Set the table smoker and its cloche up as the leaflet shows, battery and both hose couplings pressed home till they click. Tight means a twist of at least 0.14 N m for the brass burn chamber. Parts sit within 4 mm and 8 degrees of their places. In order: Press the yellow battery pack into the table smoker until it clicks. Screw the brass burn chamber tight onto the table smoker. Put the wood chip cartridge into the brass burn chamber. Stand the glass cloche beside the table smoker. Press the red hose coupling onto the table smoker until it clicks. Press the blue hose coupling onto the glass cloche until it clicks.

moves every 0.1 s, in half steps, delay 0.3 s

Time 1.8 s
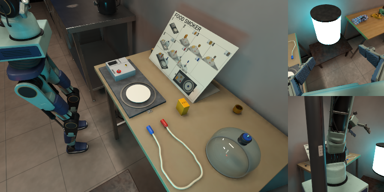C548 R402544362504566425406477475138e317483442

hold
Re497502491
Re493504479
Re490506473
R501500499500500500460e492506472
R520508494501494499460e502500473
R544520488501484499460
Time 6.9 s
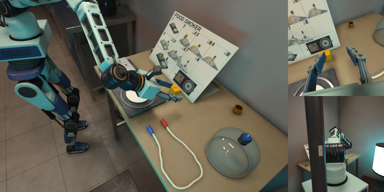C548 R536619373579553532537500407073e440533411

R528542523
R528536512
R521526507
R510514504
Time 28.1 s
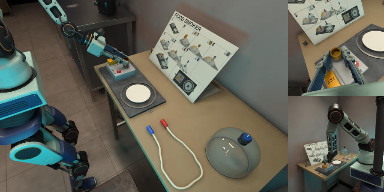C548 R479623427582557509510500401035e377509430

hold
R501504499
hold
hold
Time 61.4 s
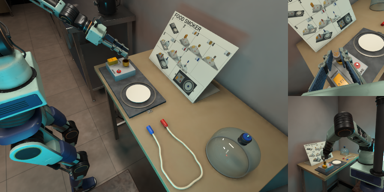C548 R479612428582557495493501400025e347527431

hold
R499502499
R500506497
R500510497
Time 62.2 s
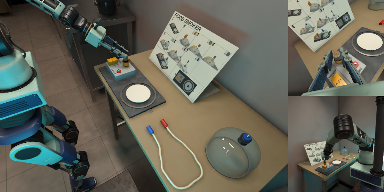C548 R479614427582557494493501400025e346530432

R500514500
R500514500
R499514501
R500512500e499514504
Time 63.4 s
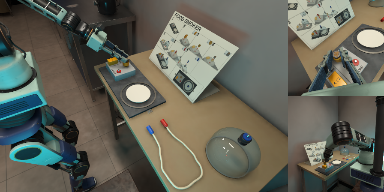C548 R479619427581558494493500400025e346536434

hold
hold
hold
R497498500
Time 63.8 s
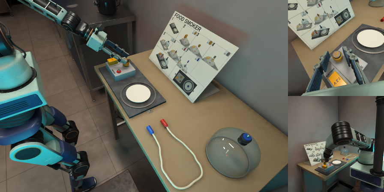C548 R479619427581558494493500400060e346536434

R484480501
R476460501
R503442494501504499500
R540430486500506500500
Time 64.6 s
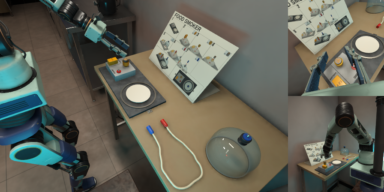C548 R484604425581558491489500401060e358509425

R584432460501508499500
R584444451500508497500
R581460443500508497500
R581470434499508499500
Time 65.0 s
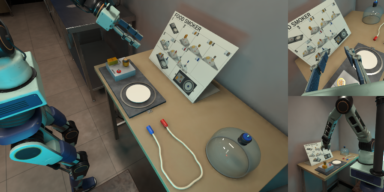C548 R501587418580558486483500402060e379491413

R578482426500508500500
R577492421501508499500
R576498417501508499500
R574500419499508499500
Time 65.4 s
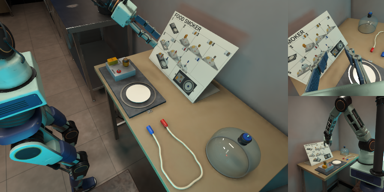C548 R519581404579558481476500403060e393488410

R574498419499508499500
R571500421500506500500
R571500419500506500500
R574500416501508499500
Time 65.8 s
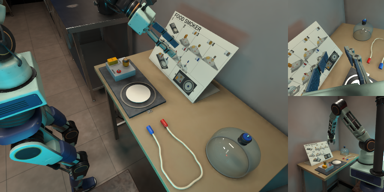C548 R536581386578557475470500405060e408493412

R574500416501508499500
R573502417500508500500
R569504413500508500500
R561508411500506500500
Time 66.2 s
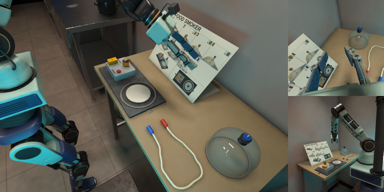C548 R552581367577557471465500406060e425494404

R557516410500506500500
R552522407501508499500
R543530404501508499500
R536534403500508500500
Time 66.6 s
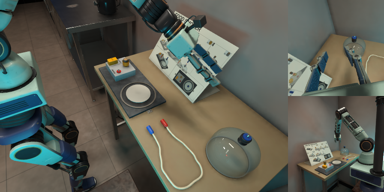C548 R566583347574558466459499409060e441496389

R528534408500506500500
R520536415501506499500
R515530435
R510524453500504500500
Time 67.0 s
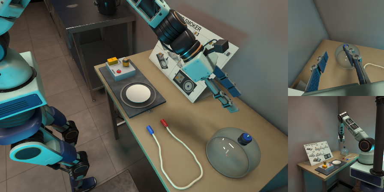C548 R574589326572558462453500412060e453504380

R506512475
R500504492
hold
hold
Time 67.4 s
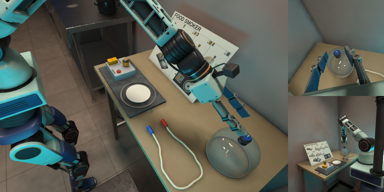C548 R576594314571558460451500413060e459510378

R513524499
R525546497
R531558495
R530556490
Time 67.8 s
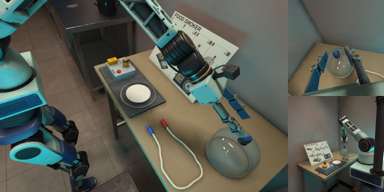C548 R577596314571557460451500413060e460512379

R526542489
R518530490
R509516494
hold
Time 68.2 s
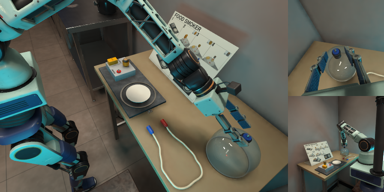C548 R583608313571558460451500413060e467524378

hold
hold
R501500501500500500460
hold
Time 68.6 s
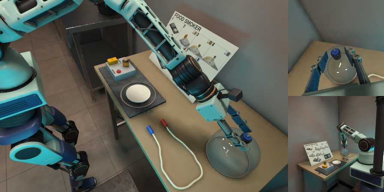C548 R584610312571557460451500413060e468526378

hold
hold
hold
hold
hold
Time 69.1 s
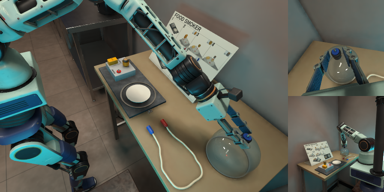C548 R584610312571557460451500413033e468526378

hold
R500496500
R499478499
R499454499
R493432504
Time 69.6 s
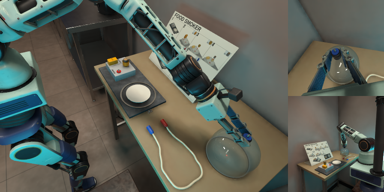C548 R584610312571557460451500413031e468526378

R483430514500500497500
R459450538499502499500
R436472560500504500500
R423480573500508500500
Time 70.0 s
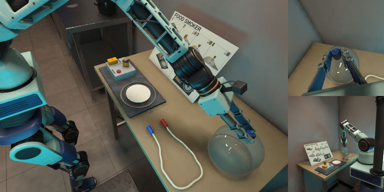C548 R583600313571557459450500413031e462513370

R417482570499510499500
R413488569499510499500
R419488569499508499500
R419492569500508500500
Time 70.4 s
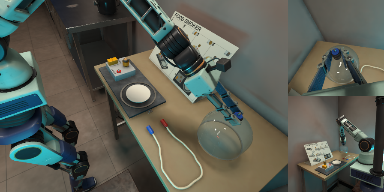C548 R569594325570558457447500415031e451508393

R416494569500508500500
R415498570500508500500
R416500569500508500500
R416506571500510500500e425480532
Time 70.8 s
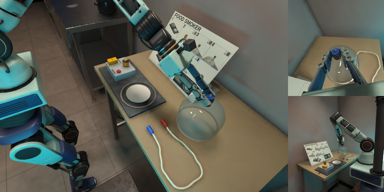C548 R551592341567557453443500418031e435504408

R415506570500510500500e426484528
R417510570500508500500e429484519
R416512571500508500500e432484514
R416514571499508499500e436488512
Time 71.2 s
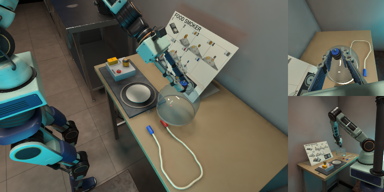C548 R532593356564557449438500422031e419499415

R417516570500508500500e442490509
R423516564500506500500e450494507
R429514559500506500500e456494504
R443510548500506500500
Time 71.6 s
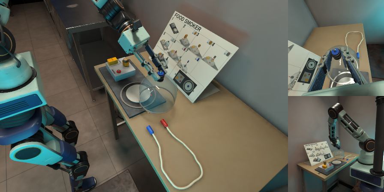C548 R514595371562557446434500425031e405497418

R459508535
R479504518
R493500504
hold
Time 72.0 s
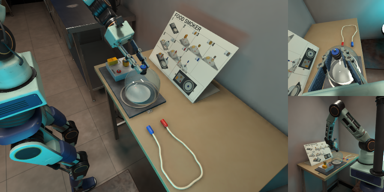C548 R500598383559557443431500428031e397495418

hold
R497506503
R497512506
R497516503499502499500
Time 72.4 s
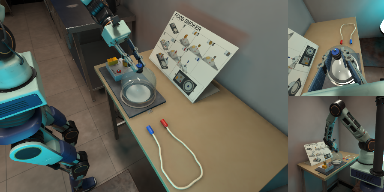C548 R498599384559557443431500428031e397495418

R499516501
R500514500500500500500
R500512500
R499512499
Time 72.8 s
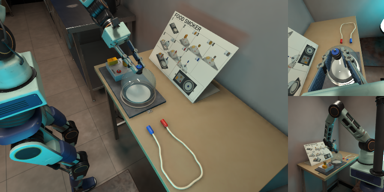C548 R498602385559557442430500429031e397498422

R499510501
R499508501
R499506501
R500502500
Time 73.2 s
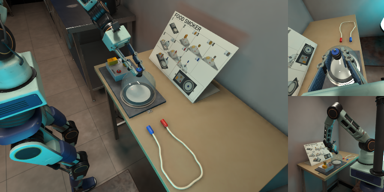C548 R498605385559557443430500428031e398500423

hold
hold
R500504500500500500511
hold
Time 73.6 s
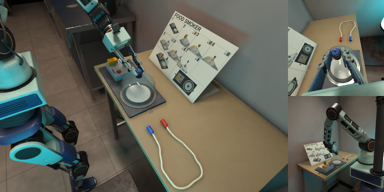C548 R498606385559557443430500428031e398501424

hold
hold
R496486504
R487466513
R483452514499496504500
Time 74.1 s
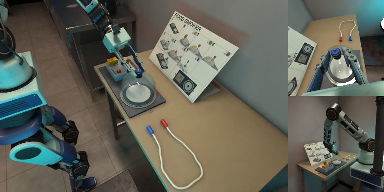C548 R498607385559557443430500428042e398502424

R489448508496492510500
R499456499493486516500
R507466490491480523500
R510474485488478525500
